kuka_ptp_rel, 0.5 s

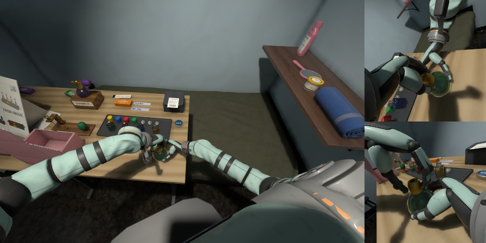R joints 6 25 -26 91 87 -34 19, 417 -81 27, -4 87 -48, 100 3 -2, 62, tips 13 2 105, 18 76 105, 4 77 106. L joints 60 23 -76 91 63 -55 36, 415 -76 73, -1 1 -100, -46 89 1, 27, tips 13 -19 104, 20 -59 105, 6 -59 105. Torso joints 327. Base. Head -24 48. Camera 89 -33 652, 57 -27 -77, -41 -91 2

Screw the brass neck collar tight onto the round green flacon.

R: PTP_REL {A1 0.08, A2 -0.02, A3 -0.01, A4 -0.09, A5 -0.01, A6 -0.02, A7 0.04}
R: GRIP(47.1)
L: PTP_REL {A1 -7.92, A2 -7.81, A3 5.85, A4 2.87, A5 -15.97, A6 -29.38, A7 44.20}
L: GRIP(27.5)
